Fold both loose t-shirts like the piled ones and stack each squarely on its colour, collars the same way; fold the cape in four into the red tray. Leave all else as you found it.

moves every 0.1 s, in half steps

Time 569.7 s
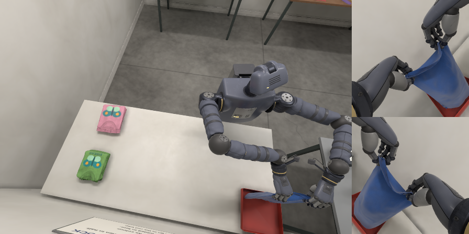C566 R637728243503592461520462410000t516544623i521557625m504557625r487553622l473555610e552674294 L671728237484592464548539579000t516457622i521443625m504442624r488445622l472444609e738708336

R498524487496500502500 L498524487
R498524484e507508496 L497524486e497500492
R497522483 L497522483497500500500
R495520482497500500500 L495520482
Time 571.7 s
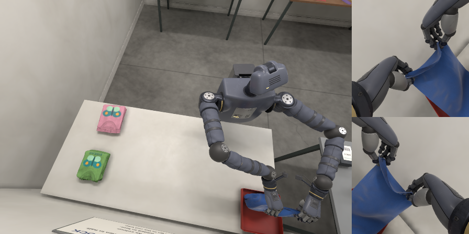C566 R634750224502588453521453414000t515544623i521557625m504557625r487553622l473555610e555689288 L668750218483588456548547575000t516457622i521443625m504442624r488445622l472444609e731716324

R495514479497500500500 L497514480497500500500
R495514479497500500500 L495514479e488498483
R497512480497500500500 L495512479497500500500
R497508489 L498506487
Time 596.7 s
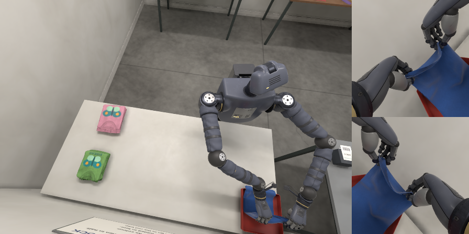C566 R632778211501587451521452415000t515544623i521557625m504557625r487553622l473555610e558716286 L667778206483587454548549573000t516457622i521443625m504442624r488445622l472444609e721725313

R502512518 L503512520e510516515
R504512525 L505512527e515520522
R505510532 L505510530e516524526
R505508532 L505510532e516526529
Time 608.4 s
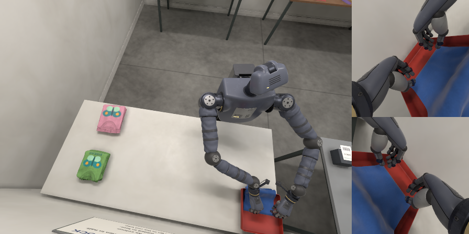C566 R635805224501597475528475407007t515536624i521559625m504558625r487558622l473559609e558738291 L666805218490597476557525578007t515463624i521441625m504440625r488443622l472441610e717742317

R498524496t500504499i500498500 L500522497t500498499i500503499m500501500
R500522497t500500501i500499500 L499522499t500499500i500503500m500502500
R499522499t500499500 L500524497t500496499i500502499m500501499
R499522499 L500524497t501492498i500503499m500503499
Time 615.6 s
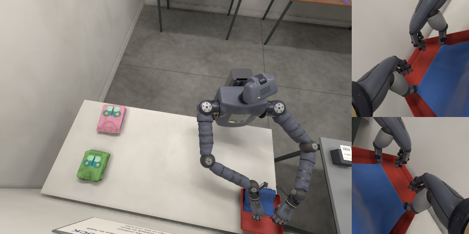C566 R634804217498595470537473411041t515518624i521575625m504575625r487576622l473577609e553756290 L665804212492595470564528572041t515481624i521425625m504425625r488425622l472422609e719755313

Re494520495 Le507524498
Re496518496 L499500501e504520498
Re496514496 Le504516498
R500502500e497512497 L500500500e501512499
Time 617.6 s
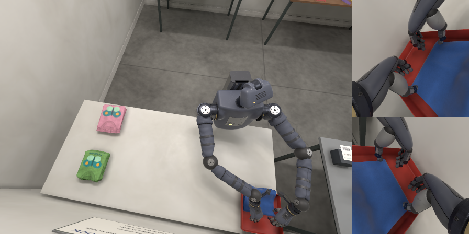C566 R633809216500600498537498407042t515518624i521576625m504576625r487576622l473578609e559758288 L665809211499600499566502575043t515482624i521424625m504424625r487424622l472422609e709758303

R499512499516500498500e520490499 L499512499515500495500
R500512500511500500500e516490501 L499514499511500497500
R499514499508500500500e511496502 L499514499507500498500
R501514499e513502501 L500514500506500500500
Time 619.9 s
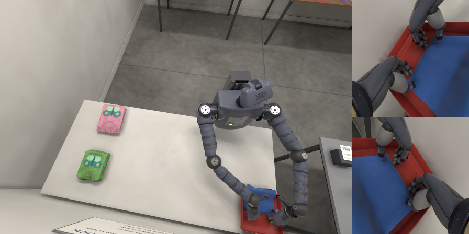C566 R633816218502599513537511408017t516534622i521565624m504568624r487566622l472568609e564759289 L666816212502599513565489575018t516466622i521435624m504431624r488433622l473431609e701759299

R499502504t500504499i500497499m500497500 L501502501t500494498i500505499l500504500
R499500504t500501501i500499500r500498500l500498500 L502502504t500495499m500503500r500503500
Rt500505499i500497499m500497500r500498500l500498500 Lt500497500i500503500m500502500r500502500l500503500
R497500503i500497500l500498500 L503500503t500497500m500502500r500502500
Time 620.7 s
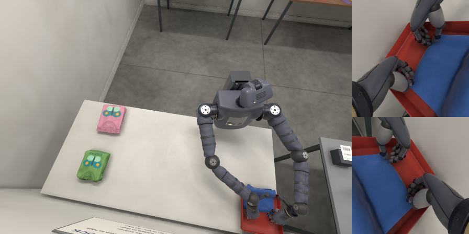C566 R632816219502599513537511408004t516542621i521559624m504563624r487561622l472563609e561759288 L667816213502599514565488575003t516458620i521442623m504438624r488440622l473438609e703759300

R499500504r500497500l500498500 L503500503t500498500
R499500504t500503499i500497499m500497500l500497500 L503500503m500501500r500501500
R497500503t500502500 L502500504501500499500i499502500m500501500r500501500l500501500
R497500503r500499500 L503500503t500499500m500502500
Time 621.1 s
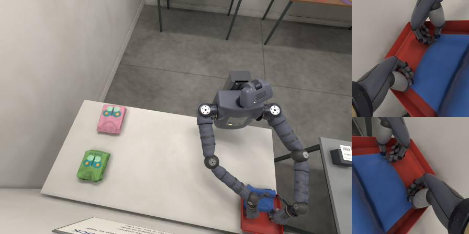C566 R632817220502599513537511408000t516544620i520557623m504559624r487559622l472560609e560759288 L668816214503599514565488575000t516456620i521443623m504439624r488441622l473439609e703759300

Rm500499500r500499500 L501500501r500501500l500501500
Rt500502500i500498500m500499500r500498500l500499500 Lt500498500i500502500r500502500l500502500
Lm500501500
Rm500499500l500499500 Lt500498499i500503499m500501500r500502500
Rt500503499i500497500m500498500r500498500l500498500 Lt500497499i500503499m500502500l500501500
Lr500501500
R501496501 L500496500499500501500
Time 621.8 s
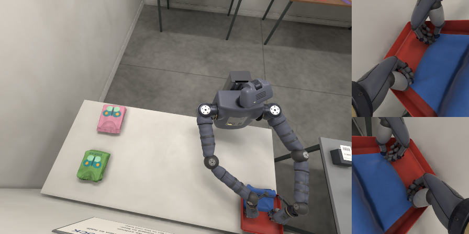C566 R632816220502599513537511408000t516545621i521556624m504557624r487555622l472557609e560759288 L668816214503599514565488575000t516455621i521445623m504442624r488444622l472442609e704759300

R501492501t500503499i500496499m500498500r500499500l500499500 L499492501r500501500l500501500
R501490501497500500500r500499500l500499500 L499488501497500500500
R500488500 L499486501497500500500i500503499m500501500
R499488501497500500500t499490503i500502501m500502501r500504500l501504500 L499488501496500502500t501497499
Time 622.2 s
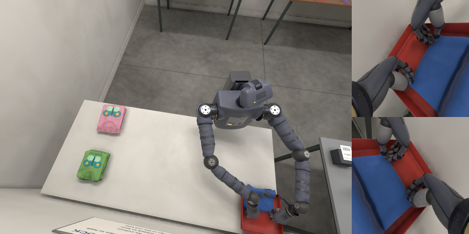C566 R632814220502599511537510407000t516545621i521556624m504555624r487555622l472557609e559758288 L668814214502599512565490575000t516455621i521444623m504443624r488445622l472443609e705758301

R501488501497500500500t499487503i500505501m500506501r500507500l500507500 L499488501
R503492500496500502500t499485503i500509501m500509501r500509499l500507500 L499492501497500500500t500501500i500501500m500499500r500499500l500499501
R504494498t500494502i500504501m500504501r500504500l500504500 L496494499497500500500t500507502i500498501m500497501r500496500l500496501
R507496498497500500500t500490501i500510501m500509501r500510500l500509500 L493498499497500500500t499520504i500487502m500487502r500485500l500486500
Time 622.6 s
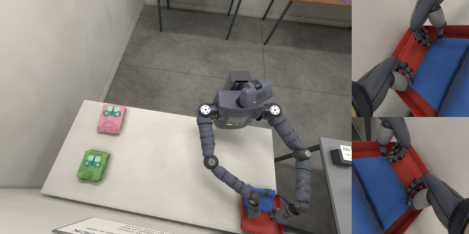C566 R633813220502600509537508407016t515531624i521563626m504563625r487563622l472564609e559758288 L667812214502600510565492575001t515458622i521443624m504442624r488443622l472440610e707758302

R506496497497500500500t500498500i500502500m500502500r500503500l500504500 L492496500497500500500t500512503i500493501m500495501r500493500l500494500
R506496497497500500500t500490500i500510500m500510500r500510500l500511500 L493496502497500500500t500516502i500488501m500490501r500490500l500489500
R506496497497500500500t500489500i500511500m500511500r500511500l500511500 L494496500496500502500t500515500i500487500m500488500r500489500l500487500
R504500498i500510500r500510500 L496502499l500488500
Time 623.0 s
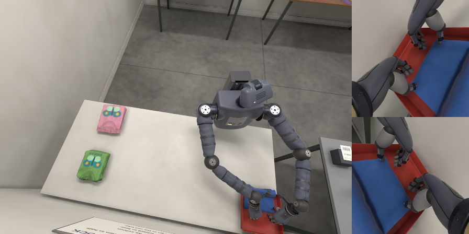C566 R634812219502600507537506407038t515521625i521574626m504574626r487575622l472577610e560757288 L665812214501600507565494576035t515478624i521427625m504427625r488428622l472425610e707758302

R500506500499500501500 L499506499r500491500l500492499
R500508500 L499508501t500503500
R500508500 L499506501
R499508501 L500506500
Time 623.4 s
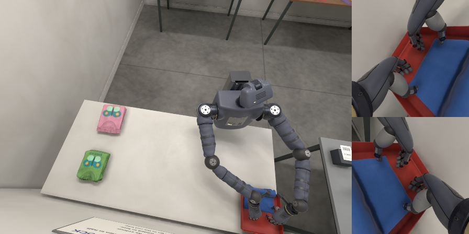C566 R634814219501600506537506407045t515517625i521577626m504577626r487578622l472579609e561758288 L665813214501600507565494576045t515483624i521423625m504423625r488422622l472420609e707759302

R499508501 L500508500
R500504500499500499500 L500506500499500499500
hold
hold
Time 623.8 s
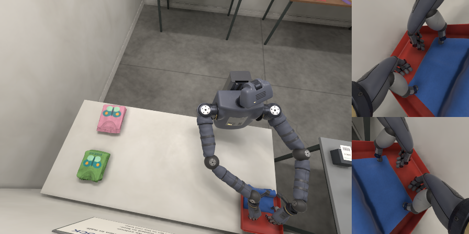C566 R634814219501600506537505407045t515517625i521577626m504577626r487578622l472579609e560759288 L665814214501600506565494576045t515483624i521423625m504423625r488422622l472420609e707759302

R499504501 L500502503
R499506501 L500506503
R500508503 L500508503
R500506503 L501506501
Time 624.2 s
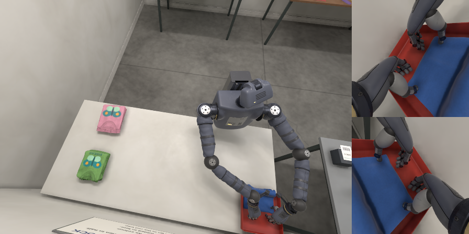C566 R634816220501600506537505407045t515517625i521577626m504577626r487578622l472579609e560759288 L665816214502600507565494576045t515483624i521423625m504423625r488422622l472420609e707760303

R500506503 L501506501
R500506500 L500506503
R501508501 L500508503
R500510503 L500510503
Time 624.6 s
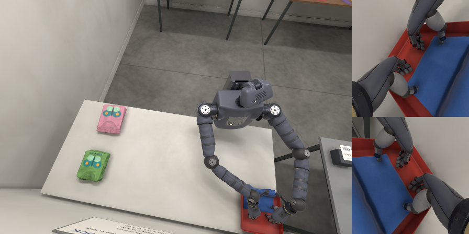C566 R634816220502600505537504407045t515517625i521577626m504577625r487578622l472579609e560760289 L665816215501600506565495576045t515483624i521423625m504423625r488422622l472420609e708760303

hold
R500510500501500501500
hold
hold
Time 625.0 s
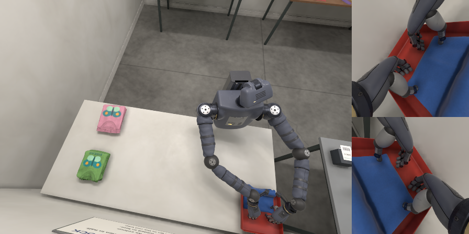C566 R634816220501600504537504407045t515517625i521577626m504577625r487578622l472579609e560760289 L665816215501600505565495576045t515483624i521423625m504423625r488422622l472420609e708761303

R500508503500500500500t500501500m500500501r500499500l500499500 L501508501500502500500t500499500r500503500l500503500e504496501
R499508504499500501500i500498500m500498501r500498500l500498500e493496499 L502508504497502500500
R499508504497500503500t500502500 L502508504497500500500t500495500i500502500m500501500r500505500l500505500
R499508504496500502500t500503500i500496500m500496500r500497500l500497500 L502508504497500500500t501490499i500505500m500502500
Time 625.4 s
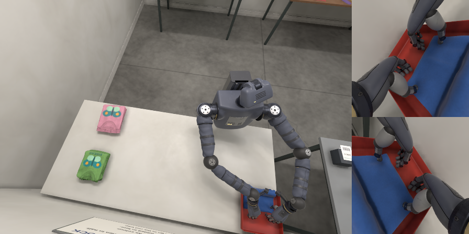C566 R634816220500600502537501407043t515518625i521575626m504576626r487576622l472578609e559759288 L666816215500600503565498576043t515482624i521423625m504423625r488426622l472424609e710760304

R499508504t501505499m500499499r500494500l500495500 L503506503t501486498i500507499m500503499
R499508504t501510498i500495499m500498499r500494500l500495500 L503506503500500500500t501490499m500503500r500502500l500502500
R497508503t502514498i500494499m500497499r500495500l500495500 L501506501t501490498i500506499m500504499r500503500l500503500
R497506503t500501501i500497500m500497501r500499500l501498500 L501506501t501493499i500505500m500504500r500504500l500504500
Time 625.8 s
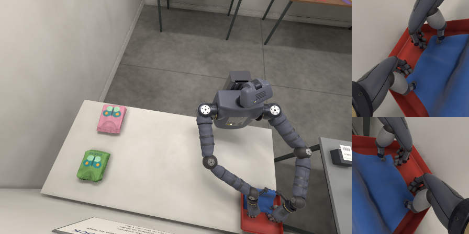C566 R634817221500600501537501407028t515528623i521569625m504573625r487570622l472572609e558759288 L666817216501600502565498576025t516469622i521430624m504427624r488429622l472427609e711760305

Rt500496501i500501500m500499500r500499500 L501506501t500493499i500505500m500504500r500504500
R499506501t500500501i500498500m500499500r500496500l500496500 L503504503t500495499i500504500m500504500r500503500l501503500
R499506504t501507498i500494499m500497499l500496500 Lt500495499i500505499m500504500r500504500l501504500
Rt501512497i500492498m500496499 L503504503t500496499i500505499m500504500l500504500
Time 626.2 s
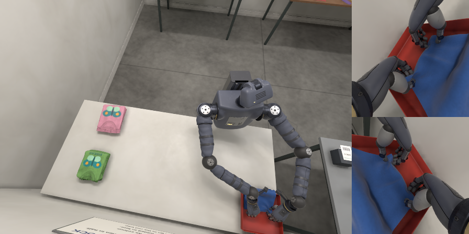C566 R633817222500600501537501407023t515530623i521566625m504570625r487566622l472568609e557759288 L667817216500600502565498576014t516463621i521435624m504432624r488434622l473431609e711760306

R499506504i500494499r500498500l500498500 L503504503t500496500m500503500r500503500l500504500
R499504504t501507499i500496500m500497500r500498500l500498500 L504504504t500497500i500504500m500503500r500503500
Ri500497500 L504504504t500497500l500502500
R497504503t500503500i500496500m500497500r500498500l500498500 L504504504i500504500m500503500r500503500l500503500
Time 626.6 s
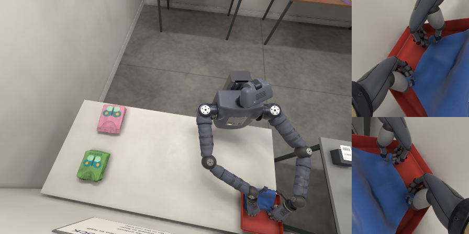C566 R633817223501600501537501407011t516539621i521563624m504567624r487564622l472566609e556760288 L667817217500600502565498576008t516460621i521437624m504435624r488437622l472435609e712760306

R496504504t500503500i500495499m500497500r500497500l500497500 L504504504t500497499i500505499m500503500r500503500
R496504504t500504499m500497500r500497500l500497500 L504504504t500497499m500503500l500503500
R496504504i499495499m500497500r500497500l500497500 L504504504t500497499i500505499m500503500r500503500
R496504504t500503499i499495499m500497500r500497500l500497500 L506504503l500502500
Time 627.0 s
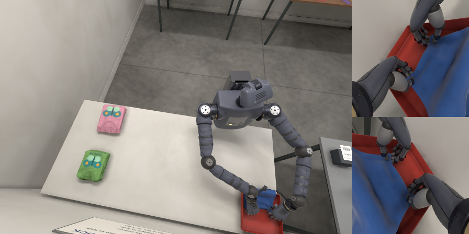C566 R633817223501600501537501407005t516542621i521559624m504563624r487561622l472563609e555760288 L667817218500600502565498576003t517457621i521440624m504438624r488440622l472438609e713760307

R496504504 L506504503t500497500
Rt500503500i500496499r500498500l500498500 L506504503m500502500r500501500l500502500
Ri500496499m500498499 Li499504499r500501500
R499504501r500499500l500499500 Lt500497499i499505499m500503499r500502500l500502500
Rt500503499i500495499m500498499r500498500l500498500
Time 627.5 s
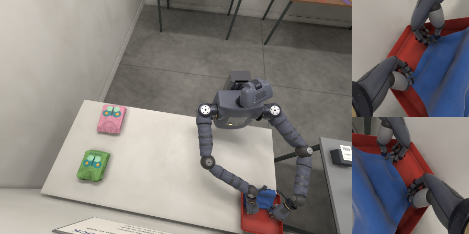C566 R633817224501600501537501407000t516544621i521558624m504561624r487558622l472560609e554760288 L668817218500600502565499576001t517456621i521441625m504440624r488443622l472441609e714760307

Rm500498500 Lt500496499i500506499
Lr500501500l500501500
Rt500503499r500499500
Ri499495499m500499500r500499500l500499500 Lt500495498i500506498m500503499r500502500l500501500
Ll500501500
R497502500m500499500r500499500 L503504500500500500500
Rt500504499i500495498m500499500r500499500l500499500 L503502500
R499500499499500501500 L503502500499500499500
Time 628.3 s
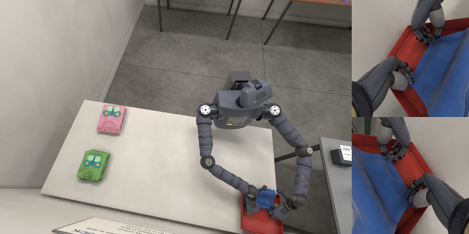C566 R633817224501600501537501407000t516544621i521557625m504559624r487556622l472558609e554760288 L668816218500600502565499576000t517456621i521441625m504441624r488445622l472443609e714760307

R499498499i500494498m500499500r500499500 L503500500497500500500m500502500
R500496497496500502500t501504499m500499500 L501498499497500500500
R498494493r500499500l501499500 L500494494496500502500
R498492493496500502500t501505498m500499500 L498492490494500500500i499506498m500502499l500501500
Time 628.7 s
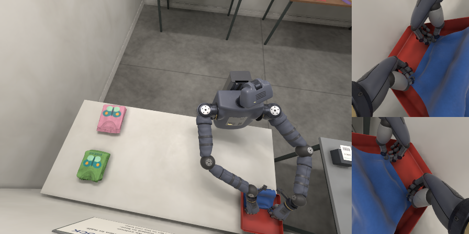C566 R632816223500600499537499407000t516544621i521557625m504557624r487555622l472557609e554759288 L668816217500600499565501576000t517456621i521442625m504442625r488445622l472443609e714760308

R498492493494500500500r500499500 L498494490494500500500
R498494493494500500500m500499500l500499500 L498492493494500500500
R497494492494500500500 L498492493496500502500
R498496490496500502500 L498494490496500502500
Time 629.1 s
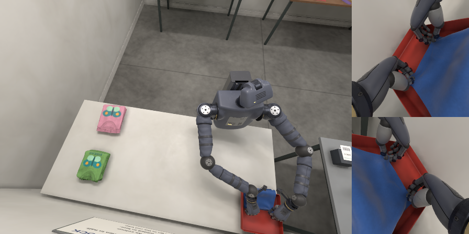C566 R632815221499600495537495407000t516544621i521557625m504557624r487554622l473556609e554759288 L668814216499600496565504576000t517456621i521442625m504442624r488445622l472444609e714760308

R498498490496500502500i499493498 L497498489494500500500
R498498490494500500500 L498500490494500500500
R497498489494500500500 L498498490496500502500
R497498489494500500500t501506498 L498498487494500500500
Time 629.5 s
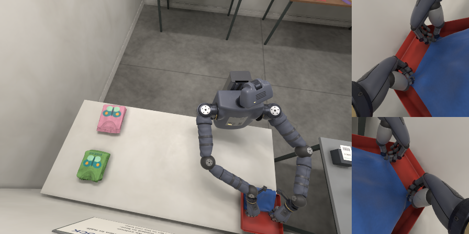C566 R632814219499600491537492407000t515544621i520556625m504556624r487554622l473555609e554759288 L667814213498600492565507575000t517456621i521442625m504442624r488445622l472444609e713761307

R500500489494500500500 L498498487494500500500
R497500489496500502500r500499500 L500500489494500500500
R497500489496500502500i500493498m500499500 L498500490493500502500
R497498489493500502500l500499500 L497498489
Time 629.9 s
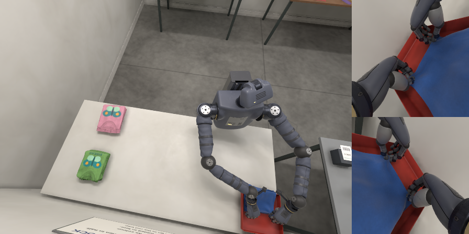C566 R631814216498599488537489408000t515544622i521556625m504556624r487553622l473555609e555759288 L667814210498599488565511575000t517456621i521442625m504442624r488445622l472444609e713762307

R497498489493500502500 L497498489496500502500
R497498489494500500500t501507498 L497498489494500500500
R498500490494500500500 L500500489494500500500
R498500493r500499500 L501500493496500502500
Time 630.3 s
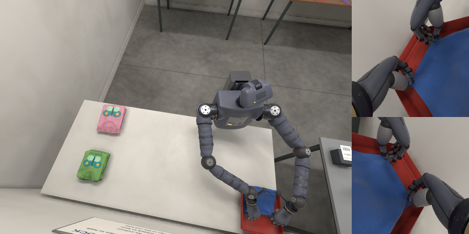C566 R631814214497598483537485408000t516544622i521556625m504555624r487553622l472554609e555759288 L666814208497599484565514575000t517456621i521442625m504442624r488445622l472444609e711762306

Ri500492497m500499500l500499500 L500500497
Rt501507497
hold
hold
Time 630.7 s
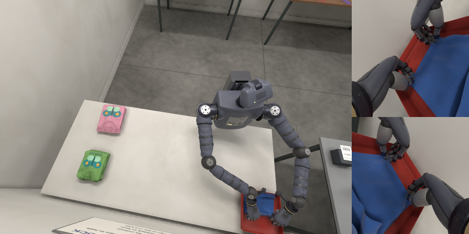C566 R631814213497598482537485408000t516544622i522556625m504555624r487552622l472554609e556759288 L666814207497599483565515574000t517456621i521442625m504442624r488445622l472444609e711763306

hold
hold
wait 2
R498498490 L498498493
R497498480497500500500 L497498483497500500500
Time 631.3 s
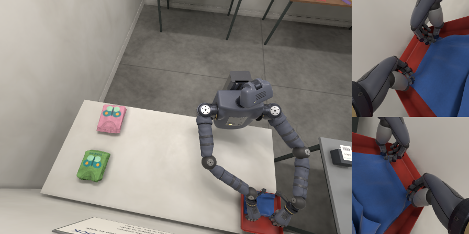C566 R631813212497598482537485408000t516544622i522556625m504555624r487552622l472554609e556759288 L666813206497598483565515574000t517456621i521442625m504442624r488445622l472444609e711763306

R496498477496500502500 L495498476
R495500479 L496498477497500500500
R497498480497500500500 L496498477497500500500
R495498479 L498500479496500502500
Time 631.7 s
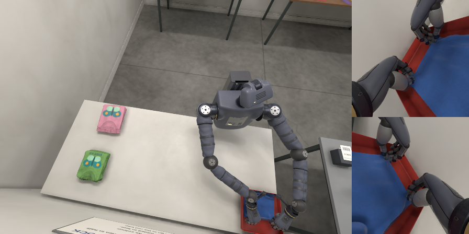C566 R630813207497598480537483409000t516544622i522556625m504555624r487552622l472554609e559759288 L665813201496598481565517574000t517456621i521442625m504442624r488445622l472444609e706763303

R495500479496500502500 L495500479496500502500
R498500479 L497500480
R497500480497500500500 L497500480496500499500
R497500480496500499500 L498500479
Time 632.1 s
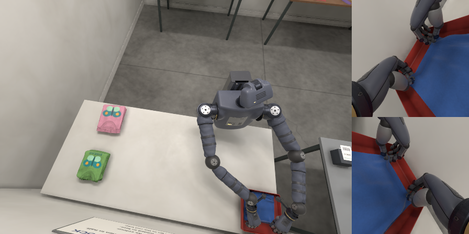C566 R629813202496597478537481409000t516544622i522556625m504555624r487552622l472554609e562759289 L665813196496598478565519573000t517456621i521442625m504442624r488445622l472444609e702764300

R495502482 L497502480497500500500
R495502482496500502500 L495502482496500502500
L498502490
R500500497 L500500497
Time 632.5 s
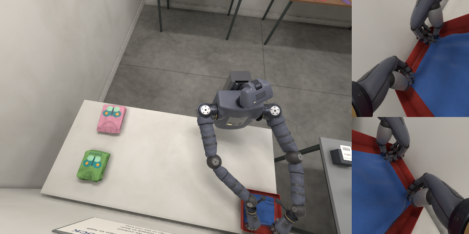C566 R628814199496597476537479410000t516544622i522556625m504555624r487552622l472554609e564759289 L664814193496597477565521573000t517456621i521442625m504442624r488445622l472444609e697764298

hold
hold
R500500503 L500500503
R500500506t500503499i499495498m500501500r500502500l500502500e496494496 L503500506t499499500i500503499m501500500r500498500l500498501
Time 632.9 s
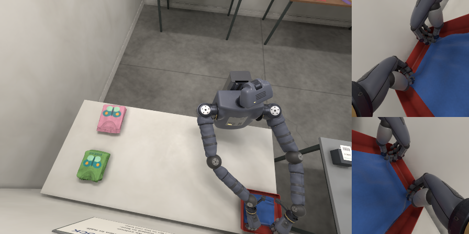C566 R628814200496597476537479410000t516544622i522556625m504555624r487552622l472554609e564759289 L664814194496597476565521573000t517456621i521442625m504442624r488445622l472443609e697764298

R500496508t499491501i499504500m500507501r500509500l500506500 L503496508t499509502i500497500m500495501r500492500l500492501
R502492510t499489502m500506501l500507500 L502494510t498513503i500495501r500491500
R502492507t499483502i500510500m500510501r500509499l500509500 L502492507t499516503i500491501m500493501r500491500l500491500
R502492504t500491502i500505501m500504501r500505500l500507500 L499492504t499509502i500495501m500497501r500496500
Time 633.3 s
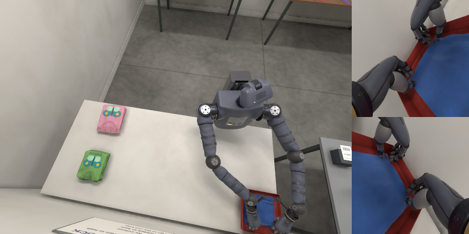C566 R629812201496597476537479410016t515532624i521562625m504563625r487561621l472562609e562758288 L664812195496597476565521573018t515469624i521436625m504436625r488436622l472434610e700764299

R500490503t500493500i500506500m500505500r500506500l500508500 L499490501t500506500i500496500m500497500r500497500l500496499
R500490503t500497500 L500490503t500502500
R501488501t500498500m500502500 L500488503
R501488501r500502500l500502500 L500488503t500501500m500499500r500499500l500499500e507486498
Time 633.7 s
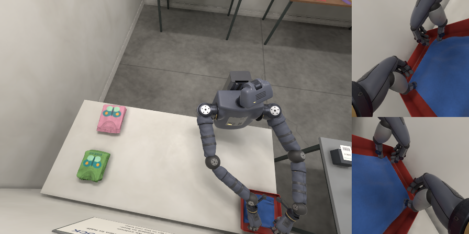C566 R629810201496597476537479410024t515527624i521566625m504566625r487566622l472568609e562757288 L664810196496597476565521573024t515473625i521433625m504434625r488434622l472432609e701763300

R499488501 L500488500m500499500e506486500
R499490501 L500488500
R500494500 L499494501
R500496500 L500496500
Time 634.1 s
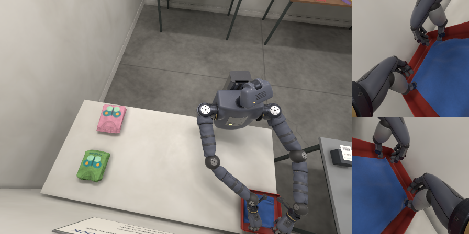C566 R629808202496597476537479410024t515527624i521566625m504566625r487567622l472569609e561756288 L664809196496597476565521573025t515473624i521433625m504433625r488433622l472431609e702761300

hold
hold
R502482521507500498500 L503480520507500498500
R505464541514500497500 L507462539516500498500
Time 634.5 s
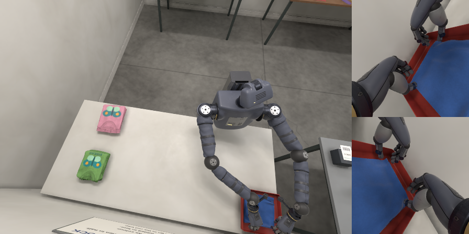C566 R629806204497598479537482409024t515527624i521566625m504566625r487567622l472569609e560756288 L665806198496598480565518574025t515473624i521433625m504433625r488433622l472431609e704760300

R509464549516500498500 L509464549517498497500
R510480551514500497500e483486495 L507480551514500497500
R509492549513500498500e481486496 L509492549513500498500
R507494548513500498500 L509494549511500500500
